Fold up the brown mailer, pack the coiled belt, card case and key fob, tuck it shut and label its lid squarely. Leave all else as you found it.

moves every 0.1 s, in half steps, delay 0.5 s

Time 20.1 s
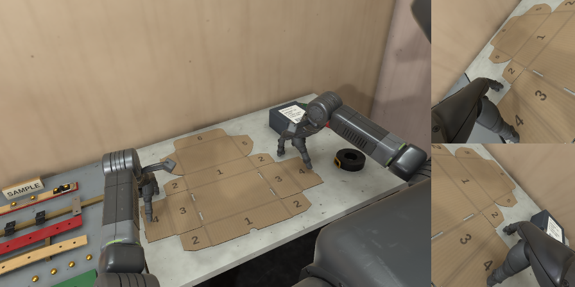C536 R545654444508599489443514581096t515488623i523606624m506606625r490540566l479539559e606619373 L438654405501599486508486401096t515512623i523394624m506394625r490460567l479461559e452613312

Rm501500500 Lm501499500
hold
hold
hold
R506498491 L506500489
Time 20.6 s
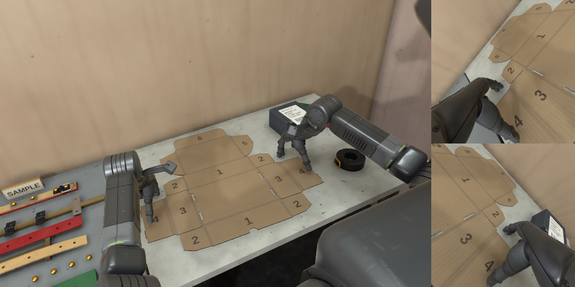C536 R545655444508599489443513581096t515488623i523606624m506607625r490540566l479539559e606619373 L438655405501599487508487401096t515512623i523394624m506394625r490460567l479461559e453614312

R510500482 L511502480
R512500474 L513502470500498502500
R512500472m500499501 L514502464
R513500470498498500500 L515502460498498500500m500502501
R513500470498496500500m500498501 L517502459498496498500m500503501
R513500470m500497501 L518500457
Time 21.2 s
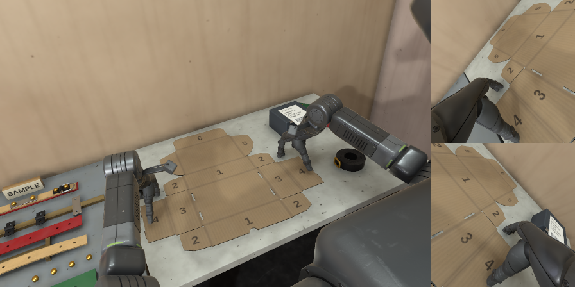C536 R545655443508599489443514581096t515488623i523606624m507607625r490540566l479539559e607619373 L439655405501599487508486401096t515512623i523394624m507392625r490460567l479461559e452614312

R513500468498498500500 L518502457498498500500m499504501
R513500468498496500500m500496501 L518502457498498500500
R513500468 L518502457498496500500m500504501
R513500470498496500500m500496500 L518502457
R513500470 L516502456496498499500
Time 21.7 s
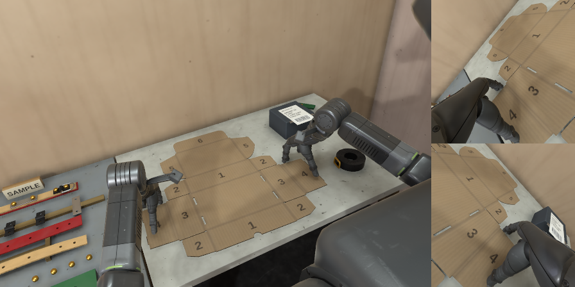C536 R548655436508599489442513580096t515488623i523606624m506609625r490540566l479539559e612622369 L442655396501599487511487401096t515512623i523394624m507391625r490460567l479461559e451619303

R513500470498496498500 L516502456496496499500
R513500468 L518502457
R513500468498496500500i501500500 L518502455498498500500
R512500472 L517502459498498500500
R508500481m500500501 L512502474
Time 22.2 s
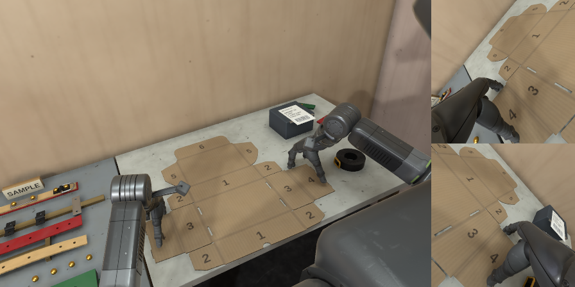C536 R551655429508599489440513579096t515488623i523606624m506606625r490540566l479539559e617625365 L447655385501599487513487402096t515512623i523394624m506393625r490460567l479461559e451624293

L505502489m500503500
hold
hold
Rm500499500
R501486506500496500500 L509488498500498500500i501500500
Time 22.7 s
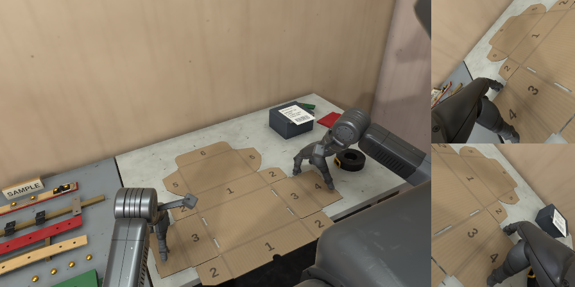C536 R554655422509599489438514577096t515488623i524606624m506605625r490540566l479539559e623626361 L451655375501599487516487402096t515512623i523394624m506394625r490460567l479461559e450626284

R501458516502490502500 L525464499504498499500
R504442529505482507500m500501500 L550454497511498498500m500499500
R508454537506472510500 L578468488519496498500m500498500
R512470539506466510500 L598486480523496499500
R514472540508464512500 L605492478523496499500m500498500
R514472540508464512500 L603492479523496499500m500499500
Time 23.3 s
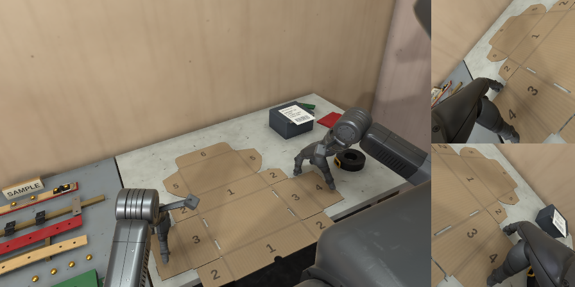C536 R555653422509599490436514576096t515488623i524606624m506605626r490540566l479539559e623626361 L452654375502599487516487402096t515512623i524394624m506396625r490460567l479461559e450627283

R514474540508462512500 L603494479523496497500
R511474541508462512500 L601496477523496497500
R510478541508464512500 L600498475525496499500
R508486539506464511500 L594506465522496501500
R507500534506464511500 L580522450520496502500
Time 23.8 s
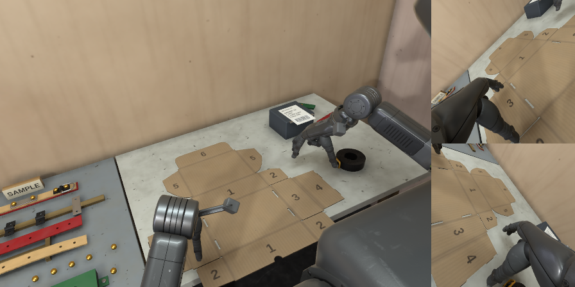C536 R557644432502600497417504556096t515488623i524606624m506606626r490540566l479539559e625620367 L474648372503600505520504402096t515512623i524394624m506394625r490460567l479461559e458633277

R503512531504464511500 L567536437518498504500
R499522531502466509500 L561546425516500503500
R496524528502468509500 L553548426513500505500e534482391
R495522521503472507500 L542546438511500505500e528478410
R499514516501480504500 L528540457507500504500
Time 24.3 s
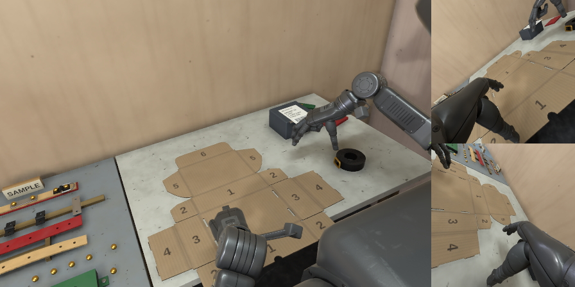C536 R559639443492600501404492526096t515488623i524606624m506606626r490540566l479539559e624613374 L500648366503597526523524406096t515512623i524394624m506394625r490460567l479461559e474641266

R498506508 L513532478
L504526493
L498524500
L498522500
hold
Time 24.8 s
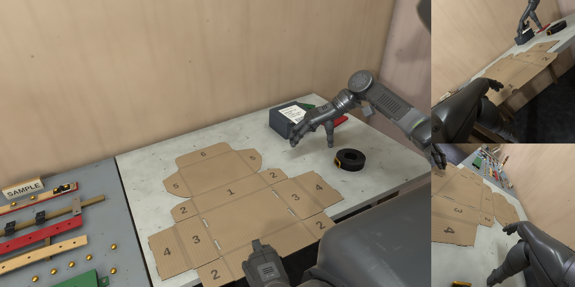C536 R559644450483599499401483499096t515488623i524606624m506606626r490540566l479539559e615607381 L514659349499593537523537410096t515512623i524394624m506394625r490460567l479461559e486639240

R500500502500500500500 Lm500506502
Lm500508502
Lm500509502
hold
Lm500510503
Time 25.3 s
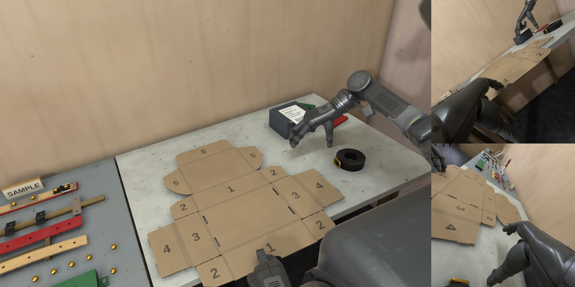C536 R559645450483599499402483497096t515488623i524606624m506606626r490540566l479539559e613605383 L515664347498592540523539411096t515512623i524394624m506389624r490460567l479461559e488637235

R495500503 Lm500511503
Lm500512503
R495502503 Lm500512503
Lm500512503
Lm500512502
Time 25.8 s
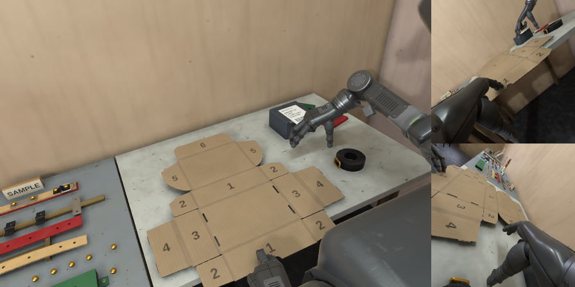C536 R559645450483599499402483497096t515488623i524606624m506606626r490540566l479539559e613605383 L515664348498592540523540411096t515512623i524394624m506389624r490460567l479461559e488637235

Lm500513502
hold
Rt511507502i500505498m500502499
Rt542533499i501515493m500513497r500499511l501499503 Lm499503501
R498498500t559563483i502529482m499527492r498516541l498504523 Lm499500500
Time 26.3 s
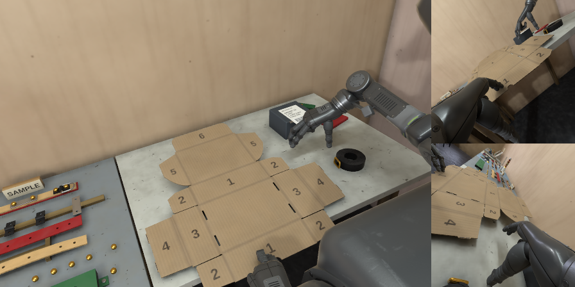C536 R559645451483599499402483497096t515488623i524606624m506606626r490540566l479539559e612605383 L515664348498592540523540411096t515512623i524394624m506392625r490460567l479461559e488637235

Rt546585463i502527480m499537484r493563552l490534544 Lm499498500
Rt502587452i502522480m498528485r493598524l484572531 Lm499497500
Rt480559465i501511488m499515489r495589490l483580501 Lm499496500
Rt477528484m499510491 Lm498495500
Rt489507497 Lm498494500
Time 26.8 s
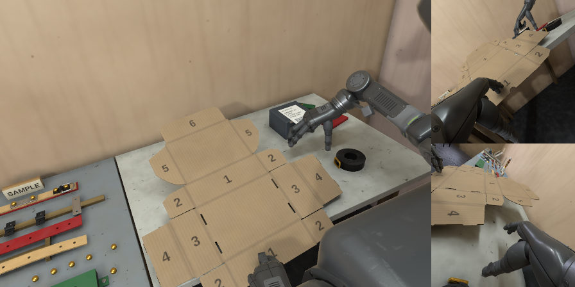C536 R559645451483599499402483497095t542505625i525616620m506614624r490538573l479538562e612605383 L515665348499592539522538410096t515512623i524394624m507401627r490460567l479461559e488637235

R496502501t495502500r500504495l499504495 Lm498493499
R484530501502500502500m500501498l499502497 Lm499493499
R467568501505498503500m500502498 Lm499493499
R455594500505498503500i500503496l499502498 Lm500494499
R451594502505500505500t500500499m500502498
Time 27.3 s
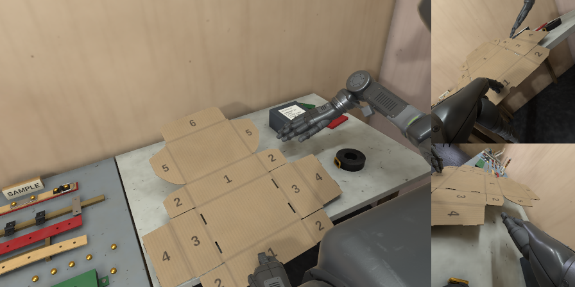C536 R559645451483599499402483497028t558603575i527640601m504652604r483643600l461621588e612605383 L515665347499592539522538410096t515512623i524394624m507399626r490460567l479461559e488637235

R434566494503500503500m500502497
R413532485502498500500l500501498
R398508478502496500500m500500499l500501499
R395502473m500499501l500499500
R395498473 Lm501499501
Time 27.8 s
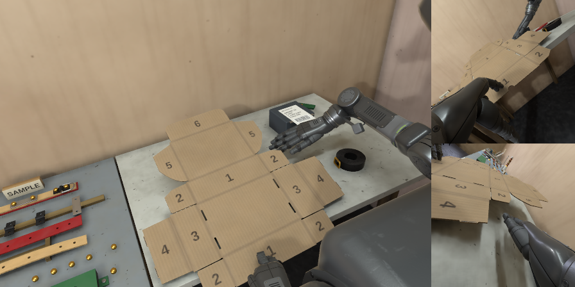C536 R552659451480598501402480495028t555604575i527640601m504654602r483645597l460623586e607607382 L515665347498592539523538410096t515512623i524394624m505393625r490460567l479461559e488637235

R397500474500498500500
R428498482m500499501
R469500493
Lm500499500
hold
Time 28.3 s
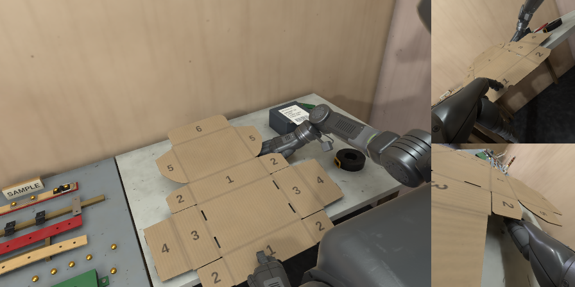C536 R529666446479598502402479493029t555604574i526640601m504654601r483645597l460623585e592607382 L515665347498592539523539411096t515512623i524394624m506392625r490460567l479461559e488637235

Lm500500501
Lm500500501
hold
hold
R502500502 Lm500501500
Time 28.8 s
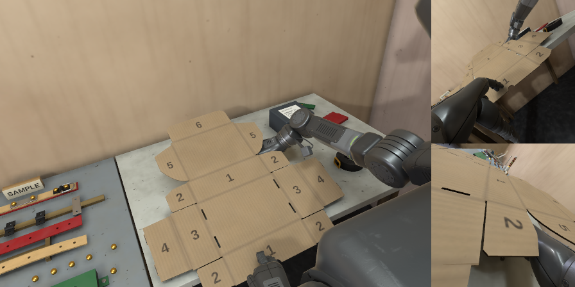C536 R517666443479598502402479493028t555604574i526640601m504653602r483645597l460622585e583606381 L515665347498592539523539411096t515512623i524394624m506392625r490460567l479461559e488637235

hold
hold
hold
L502488502496496499500m501501501
L505472507496490499500
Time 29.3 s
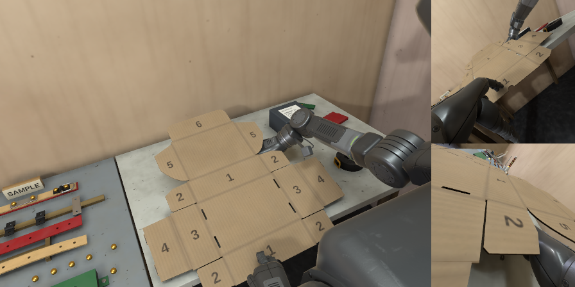C536 R517666443479598502402479492028t555604574i526640601m504653602r483645597l460622585e583606381 L515665347498592539523539411096t515512623i524394624m506393626r490460567l479461559e488637235

L508466520498488500500
L508470537500490500500
L509480561m499500499e508526575
L507492581e473528607
L505500581e463520606
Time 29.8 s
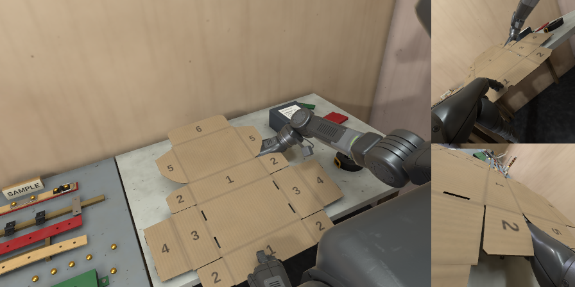C536 R517666443479598502402479493028t555604574i526640601m504653602r483645597l460622585e583606381 L515663347498592539525538411096t515512623i524394624m507393626r490460567l479461559e489637235

L502506564e479512577
Rt498501500 L503512535e493504540
L502520511
Rt500501500 L502526500m501500501
Rt500501500 L500532498
